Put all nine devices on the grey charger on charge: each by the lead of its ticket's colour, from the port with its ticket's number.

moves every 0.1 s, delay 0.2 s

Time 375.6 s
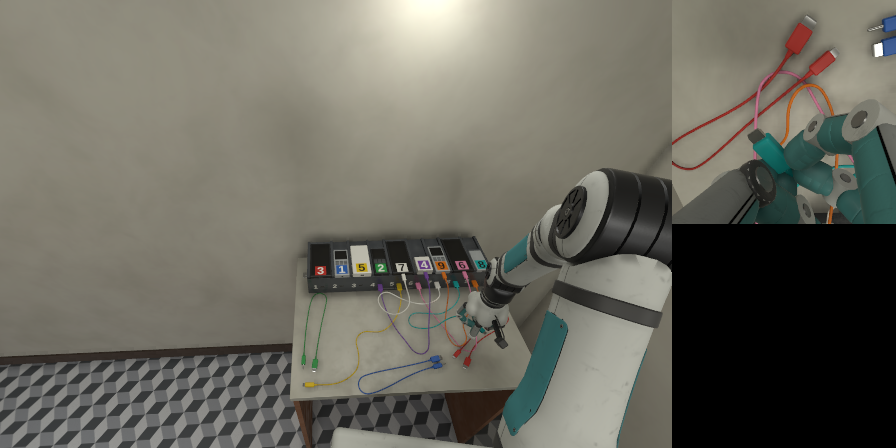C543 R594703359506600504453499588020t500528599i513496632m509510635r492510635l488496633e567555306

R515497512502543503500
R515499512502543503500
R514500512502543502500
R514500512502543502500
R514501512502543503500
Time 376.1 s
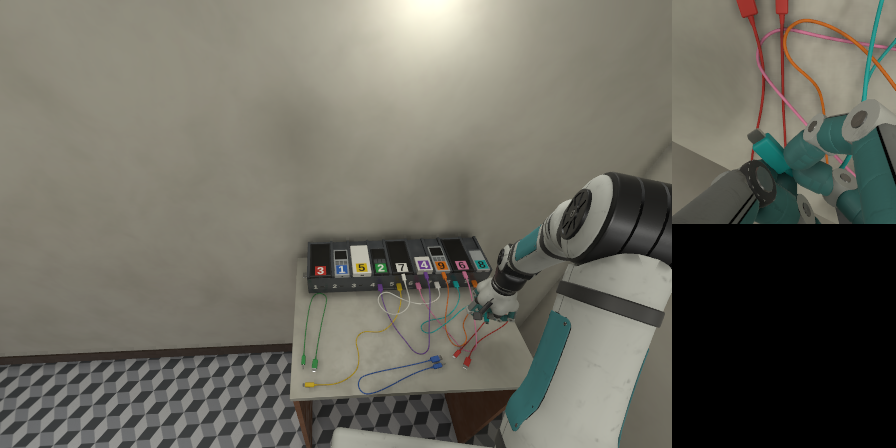C543 R603701367505600504541494591020t500528599i513496632m509510635r492510635l488496633e570558308

R514502512501543503500
R514502512501543503500
R514502512502543503500
R514502512501543502500
R513502513501543502500
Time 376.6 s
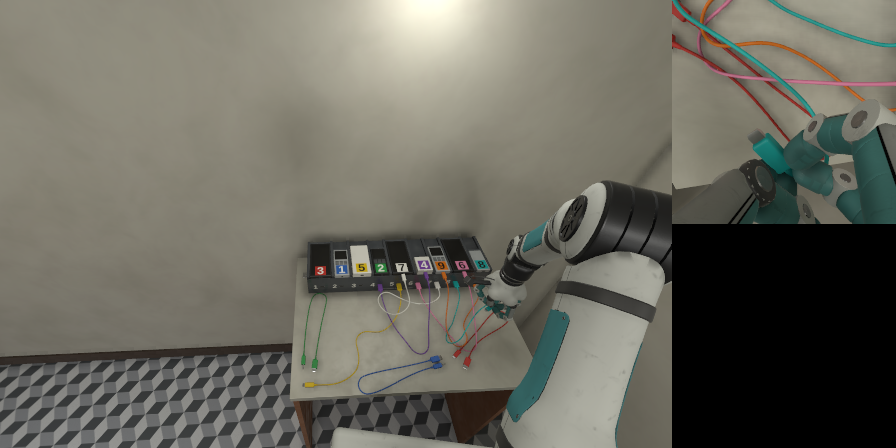C543 R610702374502600503595497532020t500528599i513496632m509510635r492510635l488496633e575564311

R513503514501543503500
R513503514501543503500
R512504516501543503500
R510505518501543503500
R507506520500543503500
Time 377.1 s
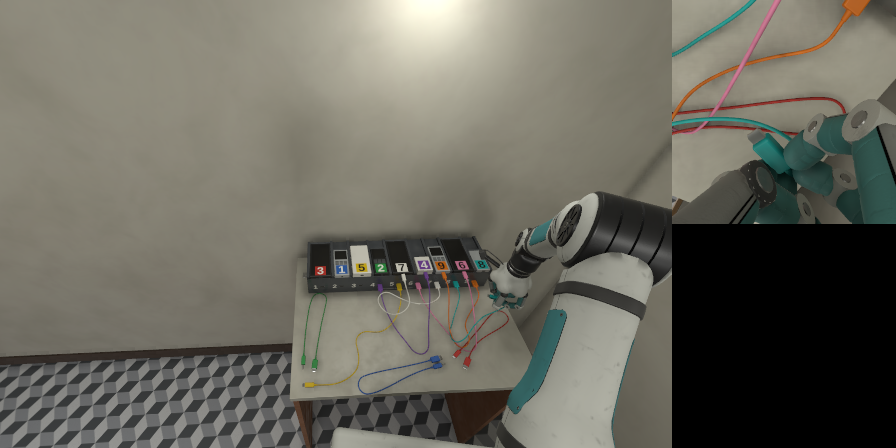C543 R617704381500600503591502459020t500528599i513496632m509510635r492510635l488496633e579570315

R504507522500543503500
R502509526500543503500
R500510528501541503500
R499510525501533502500
R499507518501522501500
